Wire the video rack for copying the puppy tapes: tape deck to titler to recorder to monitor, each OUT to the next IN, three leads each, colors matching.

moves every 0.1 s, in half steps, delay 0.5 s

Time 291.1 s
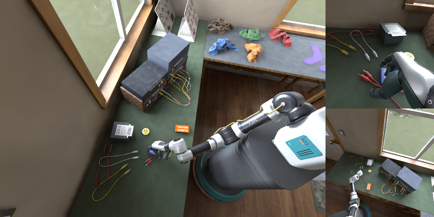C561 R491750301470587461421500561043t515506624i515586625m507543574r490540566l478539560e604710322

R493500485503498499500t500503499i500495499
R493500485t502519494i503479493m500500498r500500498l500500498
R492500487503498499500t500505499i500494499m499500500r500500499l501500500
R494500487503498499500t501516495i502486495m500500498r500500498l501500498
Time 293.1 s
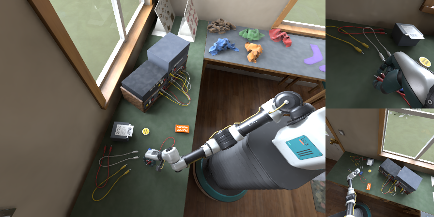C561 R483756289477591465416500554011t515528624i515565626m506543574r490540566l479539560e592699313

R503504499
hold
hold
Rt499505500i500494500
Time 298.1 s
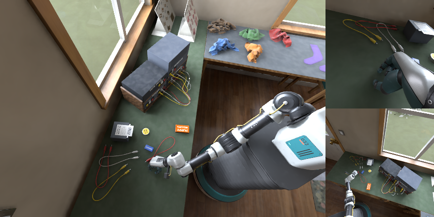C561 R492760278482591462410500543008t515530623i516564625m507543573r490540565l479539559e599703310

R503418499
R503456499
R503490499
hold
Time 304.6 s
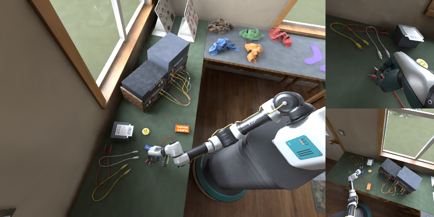C561 R488753292482592464410500544000t516538622i517554623m506543572r490540563l479539557e598705318

R503518499
R503514499
R503512499
R502512501
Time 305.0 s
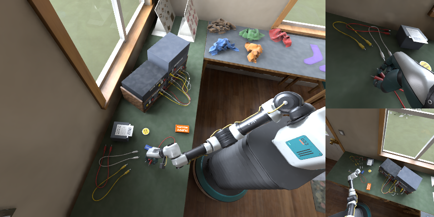C561 R486754291485592465409500541008t515530625i515564625m506544574r490540566l478539560e595703316

R502510501
R502506501
R504504499
hold
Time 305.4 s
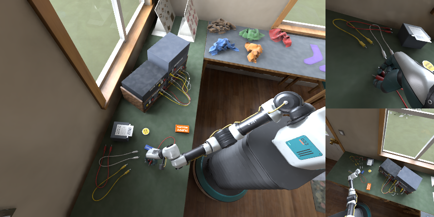C561 R486758290485593466409500541008t515530625i515564625m506544574r490540566l478539560e594702315

hold
Rt500506500i501495500
hold
Rt500506500i501495500
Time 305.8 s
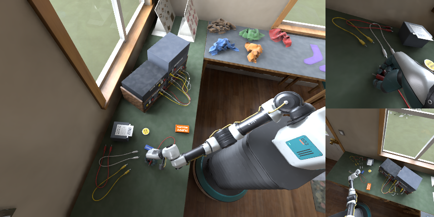C561 R486760290485593465409500541009t515530625i515564625m506544574r490540566l478539560e593701315

Rt499507499i500495500
Rt499507499i500495500
Rt499504499i500499499
Rt500507498i501494498m500500499
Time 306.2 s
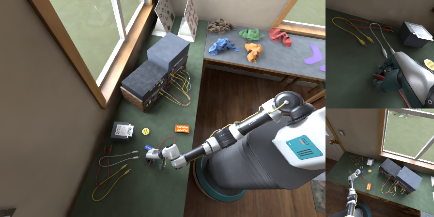C561 R486760290485593465409500541008t515530625i515563626m506544574r490540566l478539560e593701315

Rt500512496i502489496m500500497r500500498l501500498
Rt500515495i502486495r500500497
Rm500500497l501501497
Rm500500497r500500497
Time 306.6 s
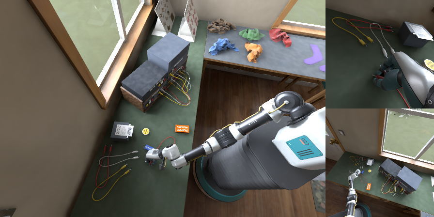C561 R486760290485592465409500541001t516535625i516558626m506544574r490540566l478539560e593701315

Rm500500497r500500497l501500497
Rm500500497r500500497l500500498
hold
Rm500500497r500501497l500500498
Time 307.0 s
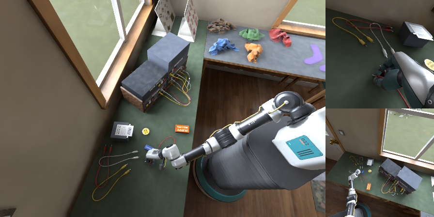C561 R486760290485592465409500541000t516536625i516557626m506544572r490540564l479539558e593701315

R504504499
R508502490502496501500
R512498479500494500500m500500497r500501498l500501498
R518498462500490500500
R522500450501486498500
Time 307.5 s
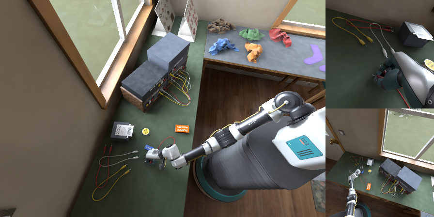C561 R486760290485592465409500541000t516536625i516557625m507544568r490540560l479540555e593701315

R524500445500484500500m500501499r499501499l500501499
R525500443500484500500
R525500443500486500500
R523500442500484500500
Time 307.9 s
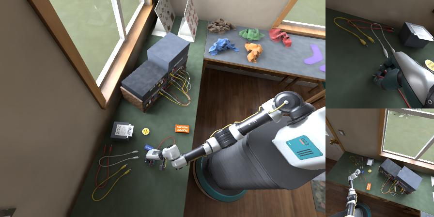C561 R486760289485593465408500539000t515536625i516557625m507544565r490541557l479540553e593701315

R522500444500484500500
R521500446500484500500
R521500452501488498500
R519500458500490500500
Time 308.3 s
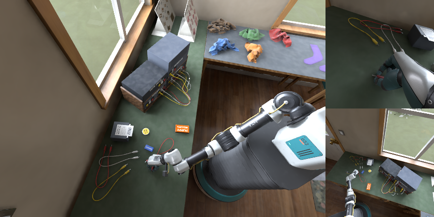C561 R490760279488593464405500531000t515536624i516557625m507545563r490542556l478541551e595701311

R515500469500492500500
R513500477500494500500
hold
R505500493500498500500
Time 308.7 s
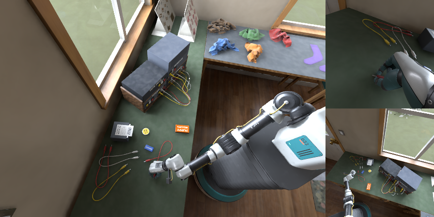C561 R494760269492593463402500521000t515536624i516557625m507545563r490542556l478541551e597700307

hold
hold
Rt502513496i502486495r500501500
Rt501507498i501493498
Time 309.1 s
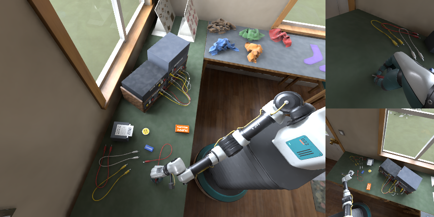C561 R496760263494593463401500516000t515536624i516557625m507545563r490542556l478541551e597699304

Rt500500499i500499500r500499500
Rt500498500i500502500r500499500
Rt500496500i500504500
Rt500492500i499507499m500500502r500499502l500499501
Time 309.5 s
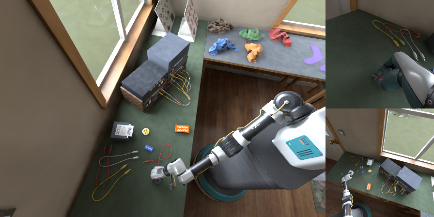C561 R496760262494593463401500515000t515536624i516557625m507545563r490542556l478541551e597699304

Rt500491500i499508499m500501504r500499504l501498505
Rt500491501i499504500m500499504r500499507l500499504
Rm500498507l500499503
Rt499495500r500499503l500500502
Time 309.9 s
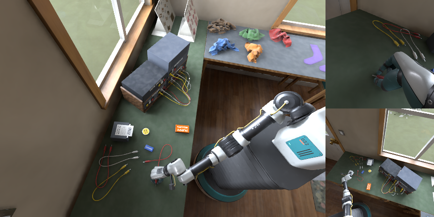C561 R496760262494593463401500515002t515535624i516559626m507545563r490542556l478541551e597699304

Rt499496500m499501504r500500502
R504498501t499497500i500499500m499500502r500500502l501500502
R504494501t500499500i501498499m500500503r500501503l501500503
R502486501t500507499i501493498m500500501r500500501l501500502
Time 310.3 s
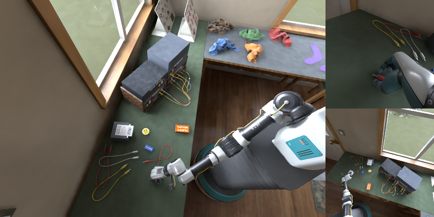C561 R496760262495593463401500515012t515529624i515566625m507545566r490540560l478540555e597699304

R503472499t501512498i502489497m500500497r500500498l500500499
R501444498t501513497i501489497m500500497r500500497l501500497
R503412499t501509498m500500497r500500497
R503410499t499493502i498510503m500500502r500500502l500500502
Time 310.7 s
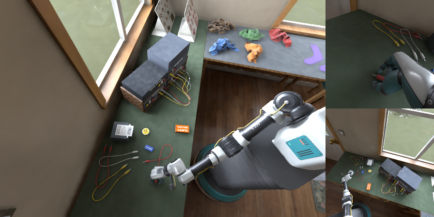C561 R496760262494593463401500515015t515525624i515566626m506544572r490540564l478539557e597699304

R503442499m500499503r500500502l500500502
Rr500500502
Rm500500502r500500501l500500502
Ri500501500r500500501
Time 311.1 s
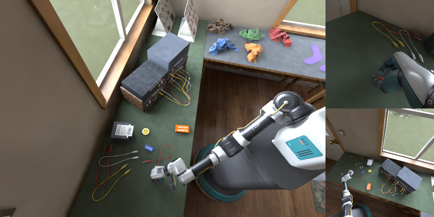C561 R497756262495593463401500515000t516535622i517556623m506543571r490540564l479539557e599700304

hold
Rt500496501i500506501
Rt499484502i499515502
Rt500472501i499528501
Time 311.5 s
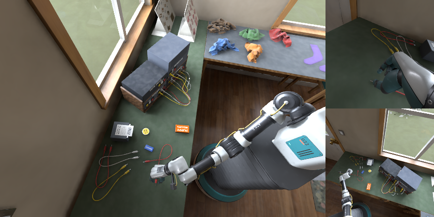C561 R497744262495593463401500515009t515529624i515564626m506543573r490540565l479539558e600701303

Rt501469499i500528499
Rt501478498i501521497
Rt500485497i501513497
hold
